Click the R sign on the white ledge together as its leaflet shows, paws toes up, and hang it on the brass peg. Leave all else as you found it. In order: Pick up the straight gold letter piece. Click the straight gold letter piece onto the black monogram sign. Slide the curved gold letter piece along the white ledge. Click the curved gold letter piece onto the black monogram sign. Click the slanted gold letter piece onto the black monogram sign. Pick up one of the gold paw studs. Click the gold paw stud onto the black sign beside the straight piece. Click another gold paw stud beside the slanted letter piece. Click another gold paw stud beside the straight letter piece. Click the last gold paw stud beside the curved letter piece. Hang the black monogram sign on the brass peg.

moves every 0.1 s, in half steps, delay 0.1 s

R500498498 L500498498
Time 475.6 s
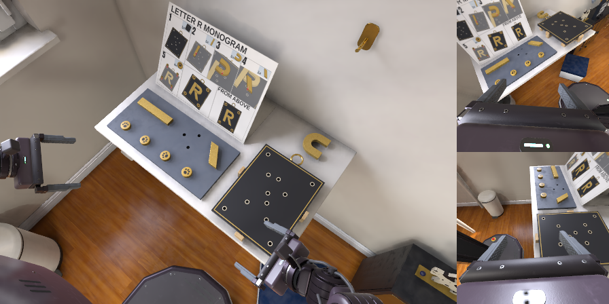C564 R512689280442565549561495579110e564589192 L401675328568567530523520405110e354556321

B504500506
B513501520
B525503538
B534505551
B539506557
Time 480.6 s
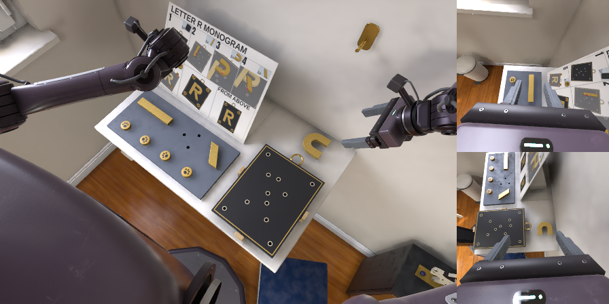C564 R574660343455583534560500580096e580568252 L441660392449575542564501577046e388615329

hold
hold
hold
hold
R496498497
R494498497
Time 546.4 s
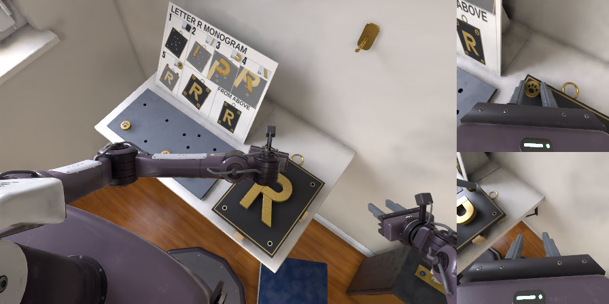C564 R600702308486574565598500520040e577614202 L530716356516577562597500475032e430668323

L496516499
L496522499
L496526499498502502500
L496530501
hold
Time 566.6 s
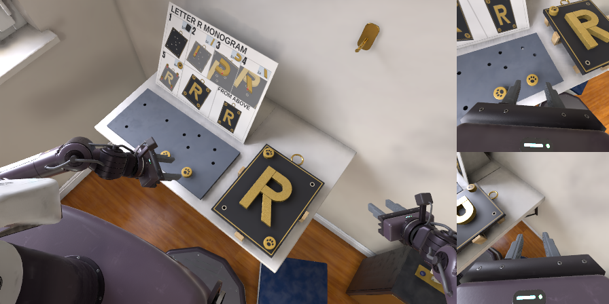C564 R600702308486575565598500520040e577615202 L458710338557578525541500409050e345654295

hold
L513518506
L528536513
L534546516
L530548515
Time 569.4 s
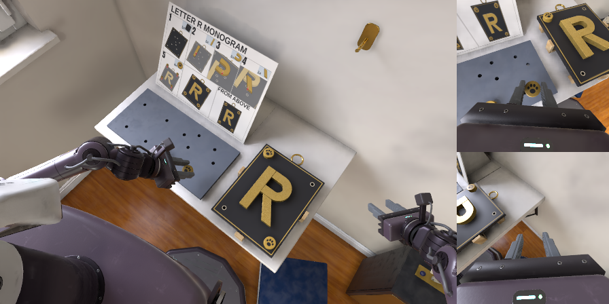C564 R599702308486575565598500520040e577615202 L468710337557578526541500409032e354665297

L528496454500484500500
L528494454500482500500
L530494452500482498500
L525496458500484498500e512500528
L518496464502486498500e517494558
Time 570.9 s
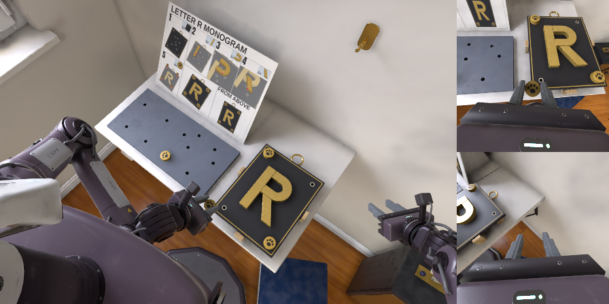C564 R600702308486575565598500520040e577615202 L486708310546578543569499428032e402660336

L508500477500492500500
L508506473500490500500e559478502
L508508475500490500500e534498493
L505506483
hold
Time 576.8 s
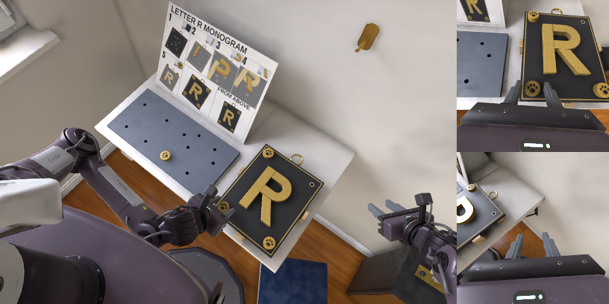C564 R599702308486574565598500520040e577615202 L494714311542578546574499433046e402665332

L435468540500476500504
L418486557500468500500e483434544
L412498565500466500500
L410504566500464502500e435466512
L410504566500464502500
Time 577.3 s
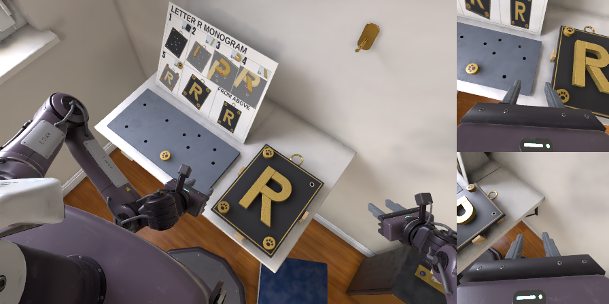C564 R599702308486575565598500520040e577615202 L476708325530578555589499454050e400648344

L410504566500464500500
L412504565502466500500
L413504563502466500500e414496470
L417504559500468500500e418510458
L434504546500474500500e438516459
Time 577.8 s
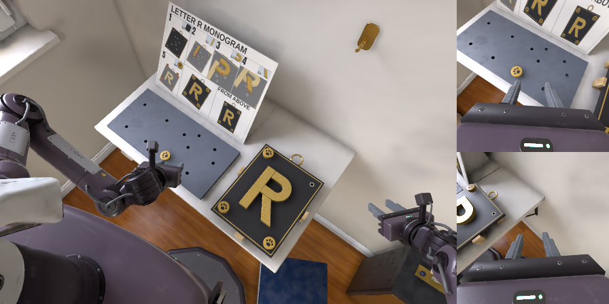C564 R600702308486574565598500520040e577615202 L452710343510578562599499485050e377643341

L456502531502482500500e457512467
L477500516e477506482
hold
L498500500500500500500
hold
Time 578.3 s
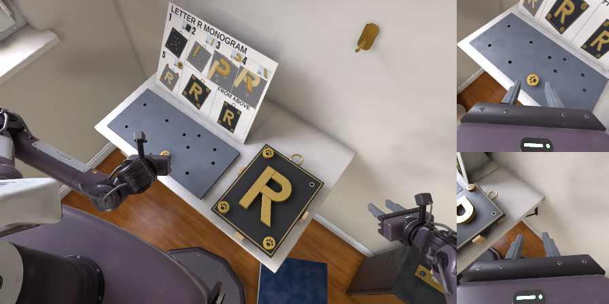C564 R600702308486574565598500520040e577615202 L444710349503578563600500496050e367645334

hold
hold
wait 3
L499498496
hold
hold
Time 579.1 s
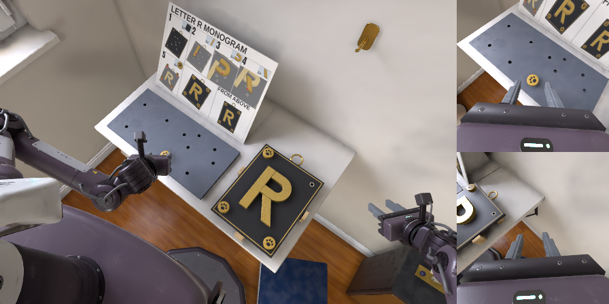C564 R600702308486574565598500520040e577615202 L444710349503578562600500496050e367645334

hold
L499512508
L501524518
L500530522
L500532524
L496534524502498500500e484560414
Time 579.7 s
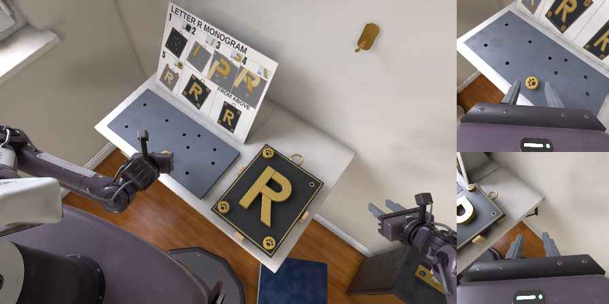C564 R600702308486575565598500520040e577615202 L445715353503578562600500496050e365656325

L495532519e488538435
L496528512
L498522502500500498460
L498510500500500498460
L500502498500500500460
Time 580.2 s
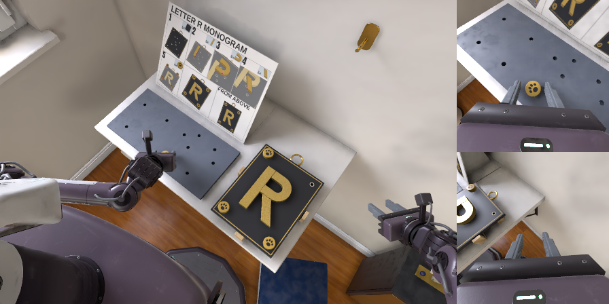C564 R600702308486575565598500520040e577615202 L445723357502578563600500497050e362666308

L500500498
L498500498500500500460
L498498498500500500490
L498498498500500500490
L498500500500500498490
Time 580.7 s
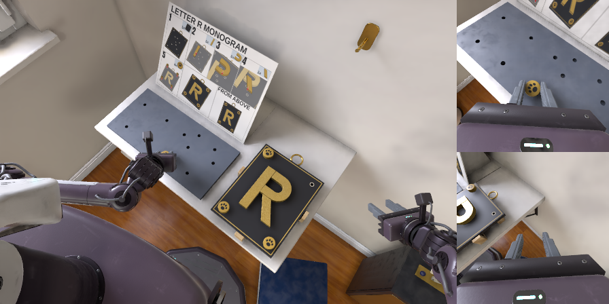C564 R600702308486574565598500520040e577615202 L445724357502578563600500497032e362667308

L500494500
L505474497
L511458496
L521458493
L523468494
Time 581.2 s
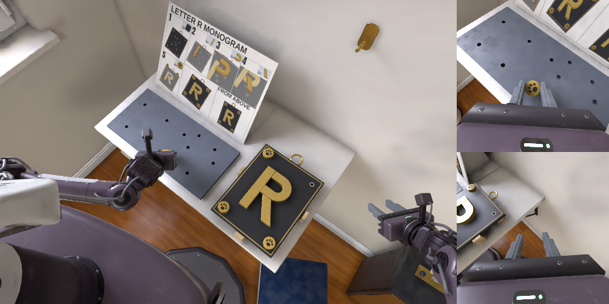C564 R599702308486574565598500520040e577615202 L446719357503578563600499497032e364664314

L513482496
L503494496
L497498495500500500500
hold
hold
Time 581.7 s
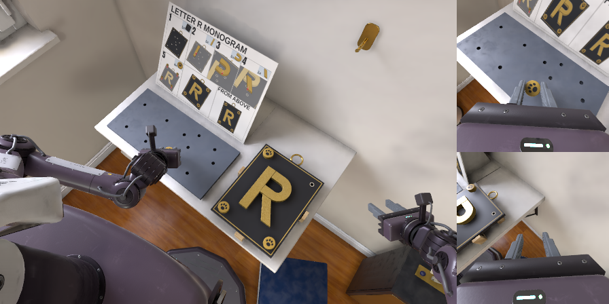C564 R599702308486574565598500520040e577614202 L450714356502578563600500497032e368659324

R492502499505502509486 L519496495500510500500
R484504497509506518500 L542492491500520500500
R479508494510508524500 L557488485500528500500
R474508496511510530500 L568484483502532500500
R474508496511508532500 L572484481502534500500e510542451
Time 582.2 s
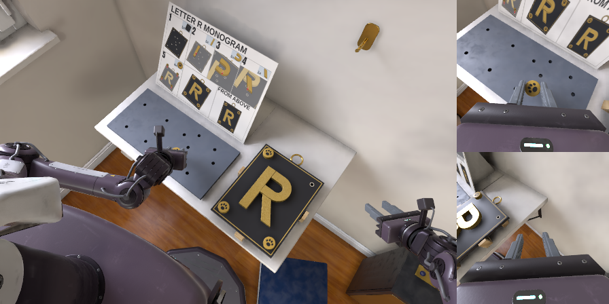C564 R597704307480569570598511517040e577615201 L458713355510578562599500484032e370664319

R474508496509508534500 L574486484500536498500e508546438
R474508496509506534500 L572486481500536498500e515546436
R472508495507504534500 L570486481500536498500e528546440
R476508496504504535500 L570490481500536500500e536544441
R477510494504504535500 L570492481500536500500e543538448
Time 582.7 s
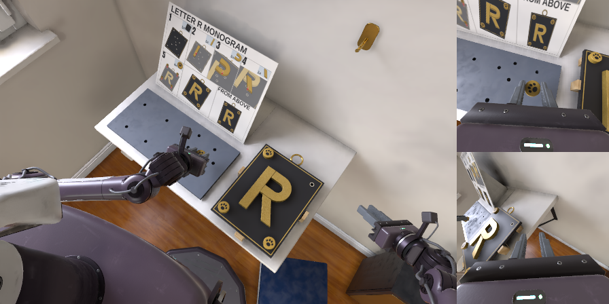C564 R590706306465554576591540513026e578616204 L478709350530578556588500452032e375675306

R474508496502502535500 L572494481500534498500e550534454
R474508496500500535500 L570496479498534498500e557532459
R474508496500498535500e509522542 L570496479498536500500e561526472
R472510497500498536500 L570498481500536500500e566520482
R471508501498498536500 L570498481500536498500e569514487
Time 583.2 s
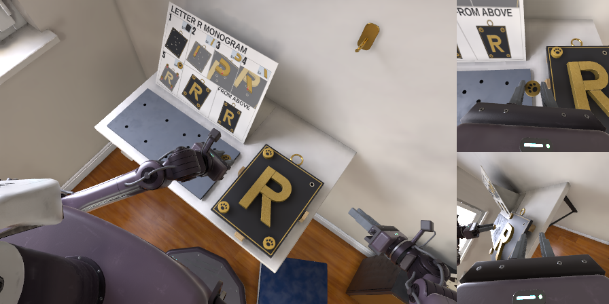C564 R584710305450539577572568512026e580621212 L498708345546578542567501426032e388684296

R470512499496496536500 L570498479500536498500e569510497
R469512501494496534500 L569498477500536500500e573506502
R467514501494494534500 L568498479500534500500e573498512
R469512503494494536500 L568498481500534500500e571492522
R469516505490492535500 L568498481500536500500e573488522
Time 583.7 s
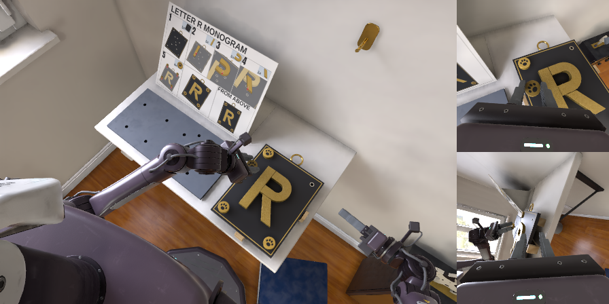C564 R577713306436523574545589511026e579634221 L518708340557578525539501408032e406686296

R466516507491492533500 L566498478498536500500
R467516505491492533500 L566496478498536500500e569476534
R469516503489490533500 L566496478500536500500e563468549
R471514505489490529500 L566498480500534500500e563462547
R475512506492492523500 L564498480500534500500e561456550
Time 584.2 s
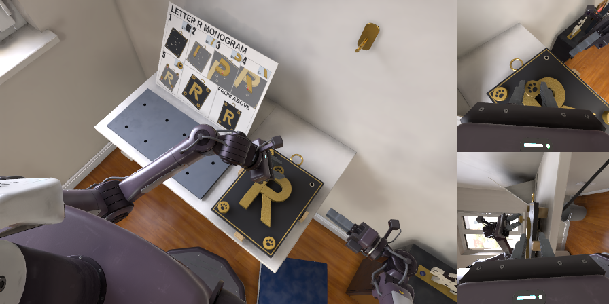C564 R569718307426507567513599504026e572652225 L538708335562578504506500400032e425681304

R481506503493494517500 L560498481500532498500e556448556
R490502500496496510500 L545504485500526498500e543450550
L528510490500518500500e530460537
L513508496e516474523
Le506486513
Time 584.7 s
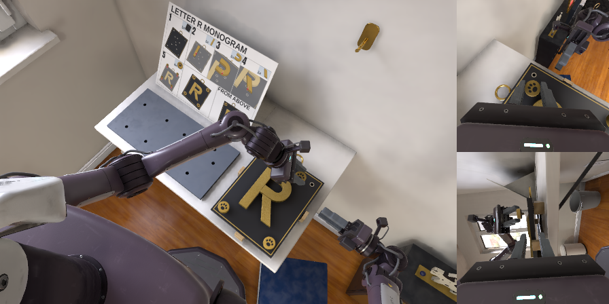C564 R566721308422499563499600500026e568659227 L553710330561578487479500402032e438669317

L498498500
hold
hold
hold
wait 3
R494496499 L496498499
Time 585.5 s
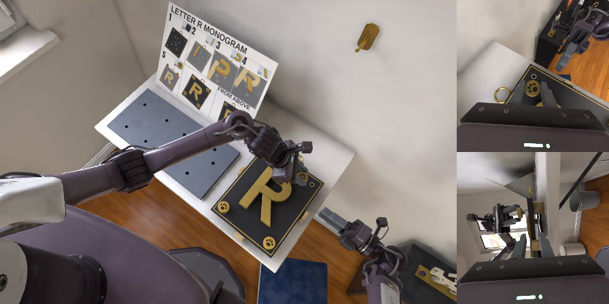C564 R565721308422500563499600500026e568659228 L553710330561578487479500402032e438667318

hold
L496498499
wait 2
L509498495500502500500
L519500493e521480509
L530502489500500498500e526472512
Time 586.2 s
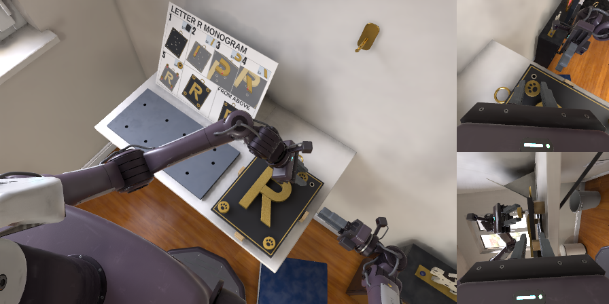C564 R565720308422500563499600500026e568658227 L554710330561578487478500402032e439667318

L532504489e531470509
L526504492e527474507
L515506496e519482505
L505506497
L498506498
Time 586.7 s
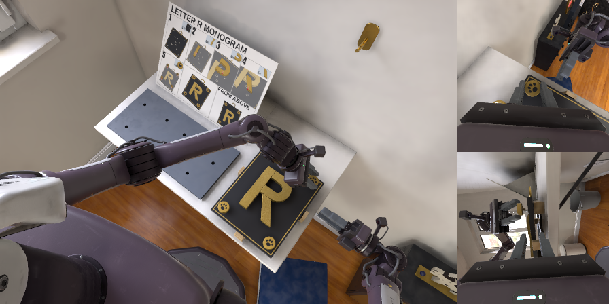C564 R565721308422500563499600500026e568658227 L562712328561578487478500402032e444661321

L496508497
L496506497
L498506498
L498508500e508490503
Le505486509
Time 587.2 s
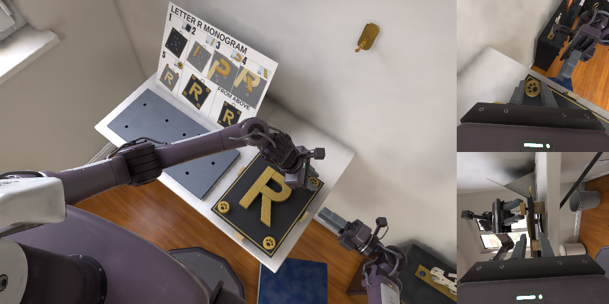C564 R565720308422500563499600500026e568658227 L562715328561578487478500402032e445661320

hold
L496498499
hold
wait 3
L496504499
L496512499
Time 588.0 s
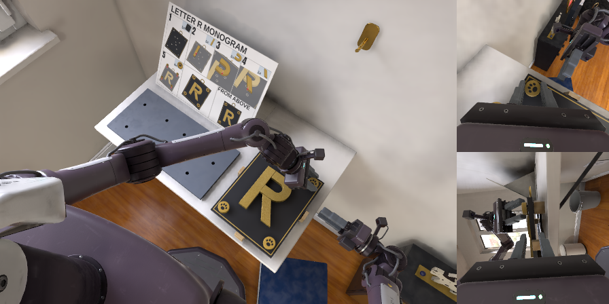C564 R565720308422500563499600500026e568658227 L562715328562578487478500402032e445660322

L496516499
L496520499
L496524499
L496528499
L496528501
